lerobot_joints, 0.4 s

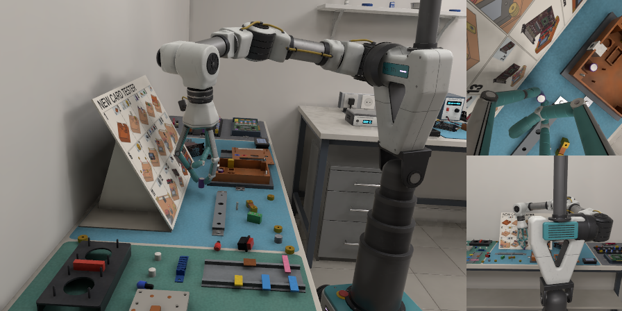R joints 103 4 -107 56 -75 90 53, 614 60 42, -7 -12 -99, -100 6 7, 33, tips 0 -14 199, -36 -21 140, -11 8 200. Torso joints 290. Base. Camera 739 961 398, -21 -93 -31, -98 20 6
{"j1.pos": 103.4, "j2.pos": 3.8, "j3.pos": -106.5, "j4.pos": 55.8, "j5.pos": -75.2, "j6.pos": 89.6, "j7.pos": 52.8, "grip.pos": 19, "thumb_x.pos": 0.0, "thumb_y.pos": -14.0, "thumb_z.pos": 199.4, "index_x.pos": -35.7, "index_y.pos": -20.7, "index_z.pos": 140.2, "middle_x.pos": -11.4, "middle_y.pos": 8.0, "middle_z.pos": 200.2, "t1.pos": 290.4, "forward.pos": 0.0, "left.pos": 0.0, "turn_left.pos": 0.0}

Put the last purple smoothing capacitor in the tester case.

{"j1.pos": 104.2, "j2.pos": 4.5, "j3.pos": -105.9, "j4.pos": 56.5, "j5.pos": -74.8, "j6.pos": 90.3, "j7.pos": 51.3, "grip.pos": 11, "thumb_x.pos": 0.0, "thumb_y.pos": -10.6, "thumb_z.pos": 198.6, "index_x.pos": -35.6, "index_y.pos": -20.6, "index_z.pos": 140.1, "middle_x.pos": -8.1, "middle_y.pos": 2.6, "middle_z.pos": 198.4, "t1.pos": 290.4, "forward.pos": 0.0, "left.pos": 0.1, "turn_left.pos": 0.0}
